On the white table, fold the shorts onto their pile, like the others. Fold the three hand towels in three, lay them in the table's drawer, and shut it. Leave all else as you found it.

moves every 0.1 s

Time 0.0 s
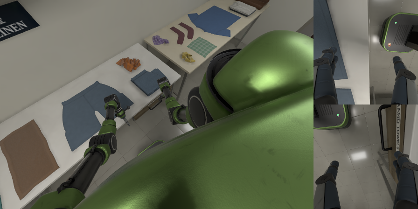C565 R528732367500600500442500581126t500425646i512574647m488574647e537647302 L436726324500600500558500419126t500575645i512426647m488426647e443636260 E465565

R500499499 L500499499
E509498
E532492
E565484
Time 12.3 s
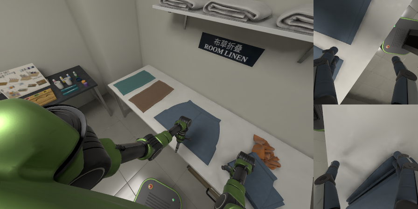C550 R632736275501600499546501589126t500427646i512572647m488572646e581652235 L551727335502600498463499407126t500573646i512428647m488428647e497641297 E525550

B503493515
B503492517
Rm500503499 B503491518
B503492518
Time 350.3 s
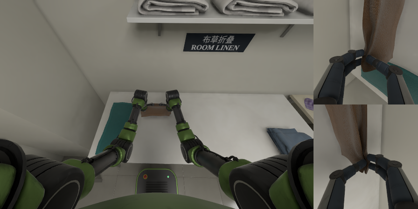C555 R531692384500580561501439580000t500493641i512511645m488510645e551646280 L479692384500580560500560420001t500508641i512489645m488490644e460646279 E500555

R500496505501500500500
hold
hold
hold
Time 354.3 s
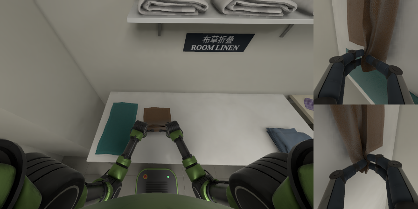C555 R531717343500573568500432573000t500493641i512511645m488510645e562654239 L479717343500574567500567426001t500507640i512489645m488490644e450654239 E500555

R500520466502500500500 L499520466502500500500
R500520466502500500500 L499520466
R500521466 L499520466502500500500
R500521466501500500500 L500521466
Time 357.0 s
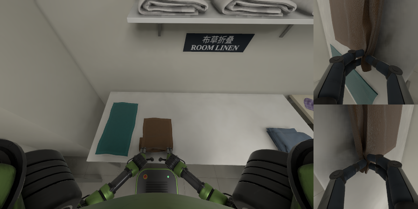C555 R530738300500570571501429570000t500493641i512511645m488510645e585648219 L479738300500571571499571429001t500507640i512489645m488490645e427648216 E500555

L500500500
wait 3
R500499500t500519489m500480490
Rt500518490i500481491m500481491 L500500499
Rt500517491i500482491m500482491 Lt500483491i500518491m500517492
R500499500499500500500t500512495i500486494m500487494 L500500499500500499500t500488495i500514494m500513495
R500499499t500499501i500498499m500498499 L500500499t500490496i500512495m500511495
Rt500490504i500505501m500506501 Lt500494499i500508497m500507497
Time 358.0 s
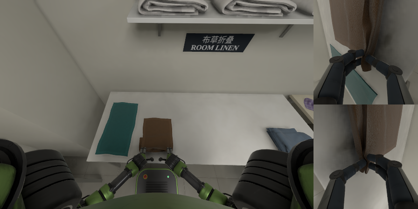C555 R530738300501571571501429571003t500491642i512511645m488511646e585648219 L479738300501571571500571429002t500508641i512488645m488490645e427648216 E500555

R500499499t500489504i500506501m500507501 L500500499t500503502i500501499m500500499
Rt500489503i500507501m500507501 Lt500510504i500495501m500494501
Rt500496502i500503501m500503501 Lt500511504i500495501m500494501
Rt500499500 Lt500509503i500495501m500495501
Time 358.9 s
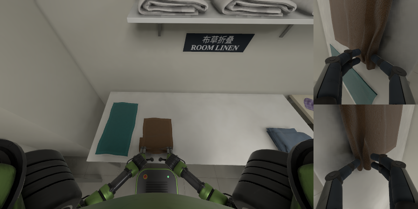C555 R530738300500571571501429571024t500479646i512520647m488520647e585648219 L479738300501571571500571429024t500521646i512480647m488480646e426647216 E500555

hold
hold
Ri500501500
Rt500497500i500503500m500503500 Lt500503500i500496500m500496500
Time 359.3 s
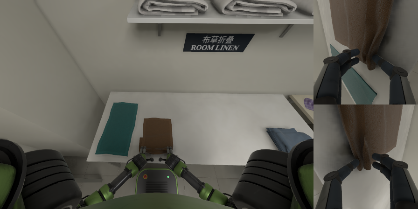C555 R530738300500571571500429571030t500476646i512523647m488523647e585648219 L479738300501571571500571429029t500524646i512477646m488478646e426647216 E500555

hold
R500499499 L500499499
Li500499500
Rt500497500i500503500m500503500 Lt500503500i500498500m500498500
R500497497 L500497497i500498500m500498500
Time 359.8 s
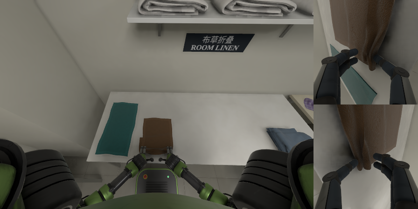C555 R530737299500571571500429571036t500473646i512526647m488526647e586648218 L479738300501571571500571429036t500527646i512474647m488474646e426647216 E500555

R500493493 L500493493
R500482486 L500482486
R500473481t500497500i500503500m500503500 L499473481499500500500t500503500i500497500m500497500
R500466487498499500500 L500466486498500500500i500497500m500497500
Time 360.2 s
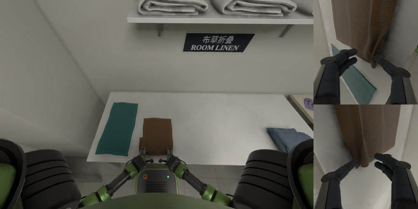C555 R530733296501571570501430571042t500470646i512529647m488529647e590646218 L479734296501571571500571429041t500530646i512472647m488472646e422646215 E500555

R500465498496499500500t500497500i500503500m500503500 L500465498496500500500t500503500i500496500m500496500
R500466512495500500500t500496500i500504500m500504500 L500466512495499500500t500504500i500496500m500496500
R500467523494500500500 L500467524494500500500i500496500m500496500
R500470532494500500500t500495500i500505500m500505500 L500470532494500500500t500505500i500495500m500495500
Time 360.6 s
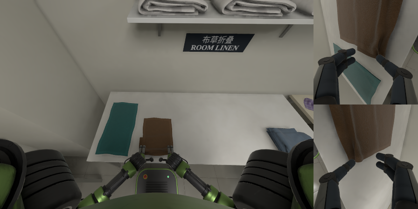C555 R530723298500574567500433574050t500466646i512533647m488533647e589646215 L479723298500574567500567426049t500534646i512467647m488467646e423645212 E500555

R500475537493500500500t500497500 L500475537493500500500
R500482540493500500500t500495500i500506500m500506500 L500482540493500500500t500505500i500495500m500495500
R501489542493500500500i500504500m500504500 L500489542492500500500
R501494546492500500500t500495500i500505500m500505500 L500494546492500500500t500505500i500495500m500495500
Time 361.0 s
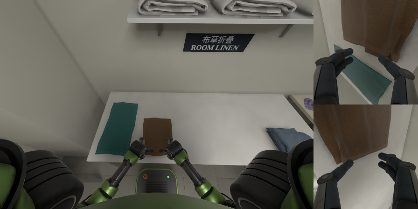C555 R530716309500579561500439579060t500461646i512538647m488538647e577649218 L479717309501579561500561421060t500539646i512462647m488462646e435649216 E500555

R501497548492501499500 L500497548492500501500
R500499551492501500500t500496500i500504500m500504500 L500498550492500501500t500504500i500495500m500495500
R501499550492500499500t500496500i500504500m500504500 L500499550493499501500t500504500i500496500m500496500
R501499547493500500500i500504500m500504500 L500499547493499500500i500496500m500496500
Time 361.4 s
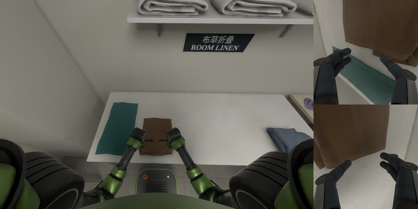C555 R530716324500584554500446584069t500456646i512542647m488542647e566653230 L479716324501584554500554416069t500544646i512457647m488457646e445653229 E500555

R501499542494500500500t500497500i500503500 L500499542494500500500t500503500
R500499533495500500500 L500499533495500500500
R500499524 L500499525
R500498514 L500499515498500500500
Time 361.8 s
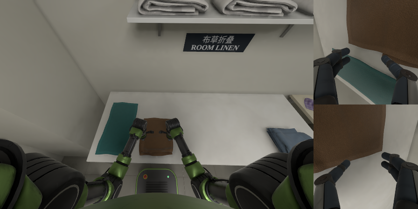C555 R530716335500587549500451587074t500454646i512545647m488545647e561654242 L479716335500587549500549413074t500546646i512455647m488455646e451654241 E500555

hold
R500499502 L500499501
hold
hold
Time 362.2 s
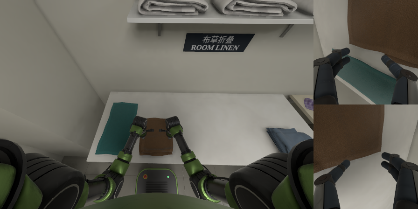C555 R531716337500587548500452587074t500454646i512545647m488545647e560654245 L479716337500588548500548412074t500547646i512455647m488455646e451654244 E500555

hold
R500502497498500500500 L501502498499500500500
R500505495496500500500 L501505495497500500500
R499510493493500500500 L501510492494500500500
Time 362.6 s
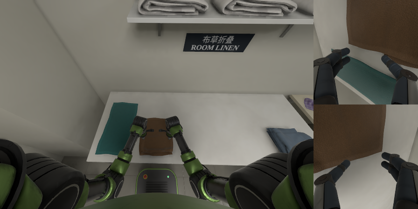C555 R530717337500589546500454589074t500454646i512545647m488545647e560654245 L479717337501588547500547412074t500547646i512455647m488455646e451654244 E500555

R499514491491500500500 L501514489491500500500
R499519489488500500500 L501518488488500500500
R499521489486501500500 L501521487486500500500
R499523490485501500500 L501523489485500500500
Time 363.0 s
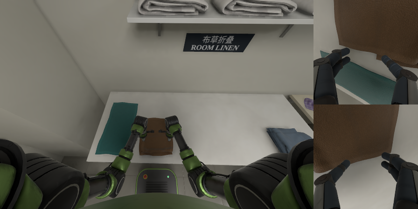C555 R530723334500594535500465594074t500454646i512545647m488545647e558654249 L480723333501594535500535406074t500547646i512455647m488455646e452654248 E500555

R499524492485500500500 L500524491485500501500
R500524495485500501500 L500524494485500501500
R500524497485500501500 L500523496485500500500
R500523499484500500500 L501522499485500500500
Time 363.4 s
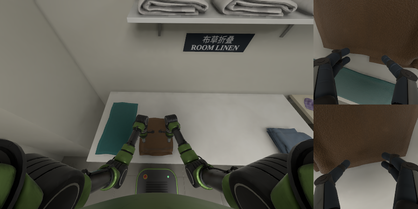C555 R530731332500598519501481598074t500454646i512545647m488545647e556653257 L480731331500598520500520402074t500547646i512455647m488455646e455653255 E500555

R500521500484500500500 L500521500485500500500
R500519500485500500500 L500520500485500500500
R500518500488500500500 L500518500487500500500
R500516499491500500500 L500516500490500500500
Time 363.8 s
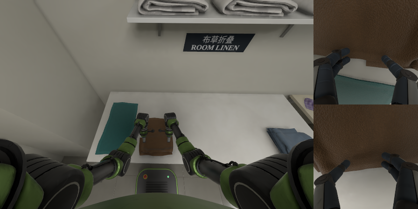C555 R530737331500600504501496600074t500454646i512545647m488545647e553650268 L480737331500600504500504400074t500547646i512455647m488455646e458651266 E500555

R500513499494500500500 L500513499
R500508498 L500509498497500500500
R500504499
L500501499
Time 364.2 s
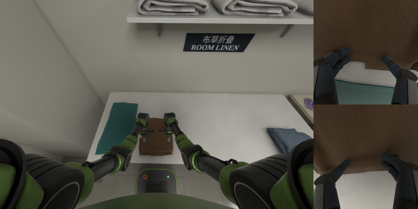C555 R530740331500600500501500600074t500454646i512545647m488545647e552648273 L480740330500600500500500400074t500547646i512455647m488455646e459649271 E500555

R500500499
hold
hold
R500500499 L500500499
R500502499 L500501499
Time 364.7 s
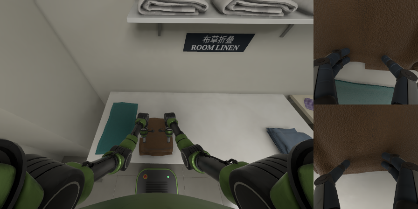C555 R530740331500600500501500600074t500454646i512545647m488545647e552648273 L480740331500600500500500400074t500547646i512455647m488455646e459649272 E500555

R500503499 L500502499
R500504499 L500503499
R500504499 L500504499
R500504499 L500504499
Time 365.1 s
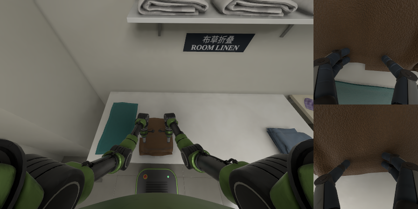C555 R530742331500600500501500600075t500453646i512545647m488545647e552648274 L480741331500600500500500400074t500547646i512455647m488455646e459649272 E500555

R500504499 L500504499
R500504499 L500504499
R500504499 L500504499
L500504499
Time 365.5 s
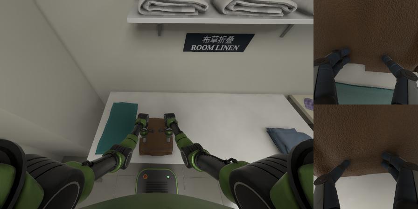C555 R530743331500600499501501600075t500453646i512545647m488545647e551648275 L480743331500600500500500400074t500547646i512455647m488455646e459648274 E500555

Rt500504500i500497500m500497500 Lt500496500i500503500m500503500
Rt500514499i500489499m500490499 Lt500487499i500510500m500510500
Rt500523496i500482498m500482498 Lt500479498i500516499m500517499
Rt500523496i500482498m500482498 Lt500480497i500516498m500516498
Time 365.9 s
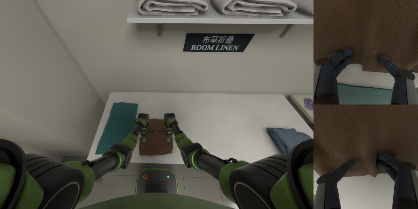C555 R530743332500600499501501600047t500469644i512533646m488533646e551648276 L480743331500600500500500400050t500533644i512466646m488466646e459648274 E500555

Ri500486498m500486498 Lt500486497i500513498m500513498
Rt500507500i500491500 Lt500493499i500508499m500509499
Rt500502501m500496500 Lt500498501i500504500m500505500
R500502498t500499502i500498501m500498501 L500501499t500500502i500502501m500502501
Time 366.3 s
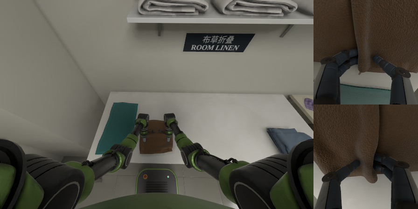C555 R530743332500600500501500600028t500478643i512523645m488523645e551648275 L480743331500600500500500400031t500524643i512475645m488476645e459648274 E500555

L500502499t500501502
Rt500498502m500500501 Li500500501m500500501
Rt500497502i500500501 Lt500502501
R500503498 Lt500502501m500500501
Rt500496502i500502501m500502501 Lt500503501i500499501m500499501
Rt500491502i500507501m500507501 Lt500508502i500494501m500494501
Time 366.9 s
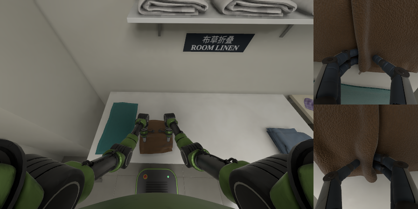C555 R530743332500600500500500600028t500478644i512523646m488523646e551648276 L480743331500600500500500400031t500524644i512476646m488476646e459648275 E500555

Rt500485502i500513501m500513501 Lt500513502i500489501m500488501
Rt500484502i500514501m500513501 Lt500514502i500487501m500487501
Rt500485501i500513500m500512500 Lt500513501i500489500m500488500
Rt500487501i500510500m500509500 L499503498t500511501i500491500m500491500
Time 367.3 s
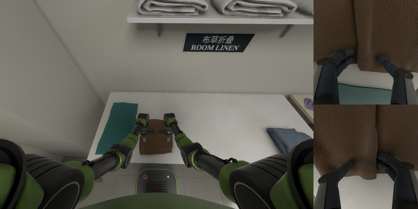C555 R530743332500600500500500600054t500465645i512536646m488536646e551648276 L480743331500600500500500400054t500535645i512464646m488464646e459648275 E500555

R501503498t500489501i500508500m500507500 Lt500510500i500493500m500493500
L499502498t500509500m500495500
Rt500503500i500498500m500498500 Lt500498500i500502500m500502500
Rt500517497i500487499m500487499 Lt500484498i500512499m500512499
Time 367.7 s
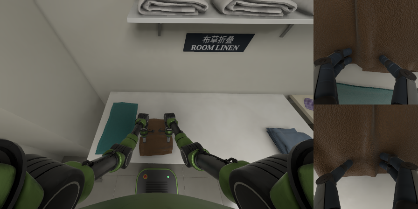C555 R530743332500600499500501600061t500461645i512539646m488539646e551647276 L480743331500600500500500400061t500539645i512461646m488461646e459648274 E500555

Rt500529493i500478497m500478497 L500503498t500472494i500521497m500521497
Rt500532489i500474494m500475494 Lt500468490i500525495m500525495
Rt500522492i500479495m500480495 Lt500477492i500520495m500520495
R500502498t500509499i500489498m500489498 Lt500490498i500511498m500511498
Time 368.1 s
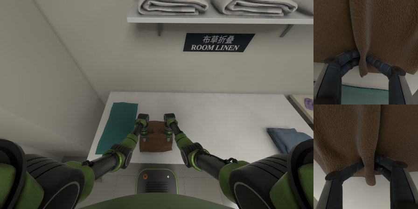C555 R530743331500600500501500600009t500490638i512515642m488516642e551648275 L480743331500600500500500400007t500508637i512484642m488484642e459648274 E500555

Rt500499504i500497502m500497502 L500501499t500501504i500503501m500503501
R500502498t500497504i500501502m500500502 Lt500505505i500500502m500500502
Rt500496504 L500502498t500505504m500499502
Rt500496503i500501501m500501501 L500503499t500505503i500499501
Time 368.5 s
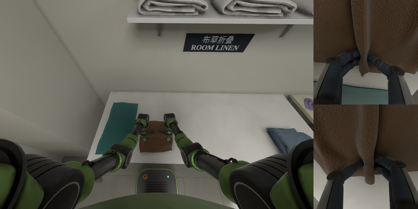C555 R530743332500600500501500600011t500489641i512517644m488517644e551648276 L480743331500600500500500400010t500512641i512484644m488484644e459648274 E500555

Rt500495503i500501501 Lt500504503m500498502
Rt500494503i500501501m500501501 Lt500505503i500498502
Rt500494503i500502501m500502501 Lt500505503i500497502m500497502
Rt500489503i500506501m500506501 Lt500510503i500493502m500493502
Rt500484503i500510501m500510501 L499503498t500516502i500489501m500488501
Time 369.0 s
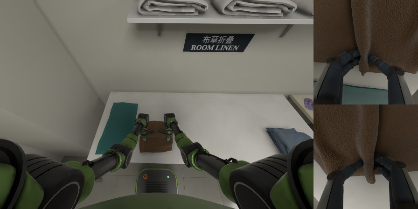C555 R530743332500600500500500600015t500486642i512519645m488519645e551647276 L480743332500600501500501400013t500514643i512483646m488483645e459648275 E500555

Rt500483503i500511501m500511501 Lt500517502i500488501m500487501
Rt500483503i500510501m500510501 L499503498t500516502i500489501m500488501
R501503497t500485503i500508501m500508501 Lt500514502i500491501m500491501
Rt500486503i500507501m500506501 Lt500512502i500492501m500493501
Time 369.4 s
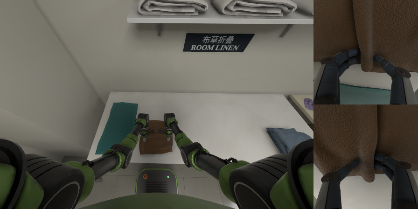C555 R530743332500600500500500600038t500474644i512529646m488529646e551647276 L480743331500600500500500400039t500528644i512472646m488472646e459648275 E500555

Rt500488502m500505501 L500503498t500510502m500494501
Rt500501500i500498500m500498500 Lt500498500i500502499m500502500
Rt500516497i500487498m500488498 L500503498t500484496i500514497m500513497
R501503498t500527491i500478494m500479494 L500502498t500472491i500523494m500522494
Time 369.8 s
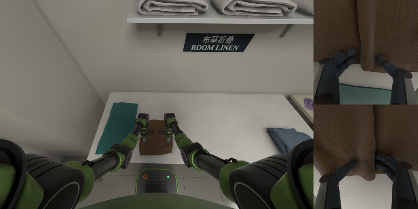C555 R530743332500600499500501600039t500472644i512528646m488528646e551648276 L480743331500600500500500400038t500528644i512473645m488472646e459648275 E500555

Rt500530488i500476493m500477493 L500502499t500471488i500523493m500523493
Rt500521491i500482494m500482494 Lt500480492i500517495m500517495
R500501499t500509498i500491498m500490498 L500501499t500491498i500509499m500509499
R500501498t500503501i500496500m500495500 L500501499t500497501i500504501m500504501
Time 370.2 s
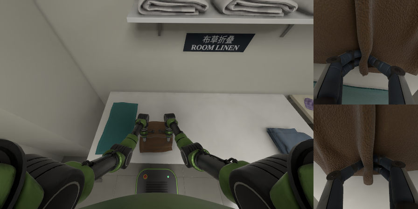C555 R530743331500600500501500600007t500490639i512514643m488514643e551648275 L480743331500600500500500400005t500510639i512487643m488487642e459648274 E500555

R500502498t500499502i500499501m500498501 L500502498t500500502i500501501m500501501
R500503498t500497503i500500501m500500501 Lt500502502i500500501m500500501
Rt500496503i500500501m500500501 L500503499t500503502i500499501m500499501
R500504499t500496503i500501501m500501501 Lt500504503m500498502
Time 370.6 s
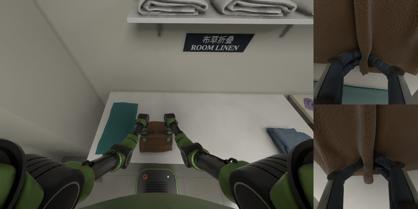C555 R530743332500600500501500600010t500489641i512516645m488516645e551648276 L480743331500600501500501400008t500511641i512486644m488486644e459648275 E500555

Rt500495503i500501501m500501501 Lt500505503i500498502m500498502
R500503498t500495503i500502501 Lm500497502
R500503498t500493503i500503501m500503501 Lt500507503i500496502m500495502
Rt500490503i500505501m500505501 Lt500509503i500493502m500493502
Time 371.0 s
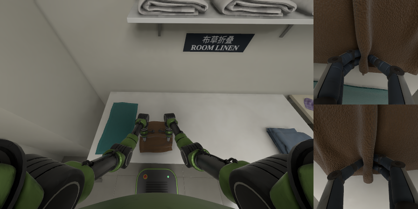C555 R530743332500600500501500600013t500487643i512517645m488517645e551648276 L480743332500600501500501400011t500513643i512486645m488485645e459648275 E500555

Rt500490503m500505501 L499503498t500510502i500493501
R500503498t500489503i500504501 Lt500510503i500493501m500493501
Rt500490503i500504501m500504501 L499503498t500510503i500493501m500493501
Rt500498501i500500501m500500501 Lt500502501i500501500m500500501
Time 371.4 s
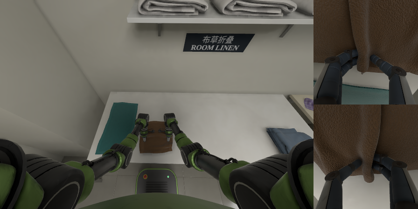C555 R530743332500600500501500600022t500482644i512520646m488520646e551648276 L480743331500600500500500400021t500519644i512480646m488480646e459648275 E500555

Rt500507498i500493498m500493498 Lt500495499i500507499m500507499
Rt500516494i500486495m500486495 L499503498t500488496i500512497m500512497
R500503498t500519492i500484494m500484494 Lt500484494i500514495m500514495
Rt500520490i500482493m500483493 Lt500482492i500515494m500515494
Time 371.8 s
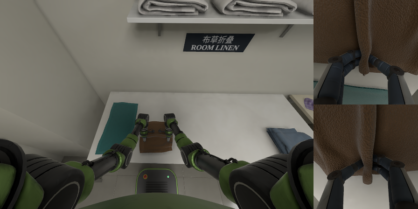C555 R530743332500600500501500600007t500490641i512513644m488513644e551648276 L480743331500600500500500400006t500511642i512488644m488488644e459648274 E500555

Rt500518491i500484494m500484494 L500501499t500486494i500512496m500512496
R501502499t500520490i500483493m500483493 L500502499t500481490i500516493m500517493
Ri500483493m500483493 Lt500479489i500518493m500518493
R501503499m500482493 Li500518492m500518492
Ri500482493
Rt500521489 L500503499i500517493m500517492
hold
Ri500482492m500482492 Li500517492
Lt500478488i500518492m500518492
R500504499
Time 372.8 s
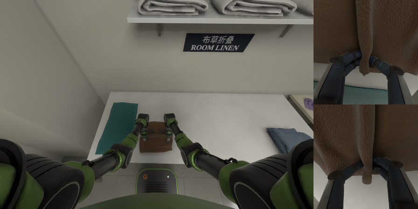C555 R530743332500600500500500600006t500490641i512512644m488512644e551648276 L480743331500600500500500400004t500511642i512490644m488490644e460648275 E500555

hold
R500503499
hold
hold
L500502499
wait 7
R501499499502500500500 L500499499502500500500
R501495499504500500500 L500495499504500500500
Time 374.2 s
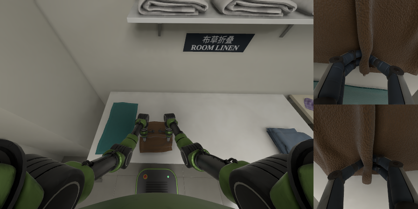C555 R530743332500600501500499600006t500490641i512512644m488512644e551648276 L480743331500600501500501400004t500511642i512490644m488490644e459648274 E500555

R501488498508500500500 L500487500508500500500
R500480498511500500500 L500480500511500500500
R500474497514500500500 L500473500514500500500
R500469498517500500500 L500469499516500500500
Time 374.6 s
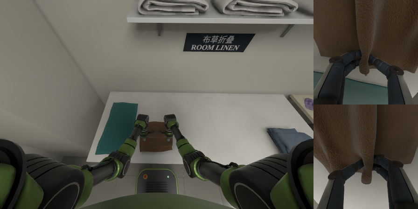C555 R530737331500599512500488599005t500490641i512513645m488513644e554651265 L480737331500599513500513401004t500511642i512489644m488489644e457651264 E500555

R500468499518501500500 L500468499517500500500
R500468500519500500500t500521489m500481492 L500468500518500500500
R500469501518500500500i500481491 L500469501518500500500
R500469502518500500500 L500469502519500500500m500519491
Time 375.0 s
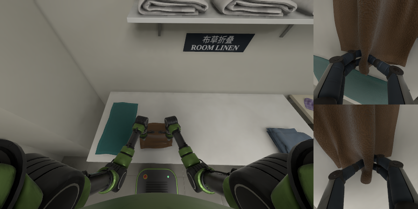C555 R530728332500595531500469595005t500491641i512513645m488513645e557654253 L480727333500595531500531405004t500510641i512489645m488489645e454654252 E500555

R501468502518500500500t500521489i500480491m500480491 L500468502518500500500i500519491
R500466501518500500500 L499466501518500500500
R500463501518500500500 L500464501517500500500
R500461501517501500500i500479490m500479490 L500461501517500500500
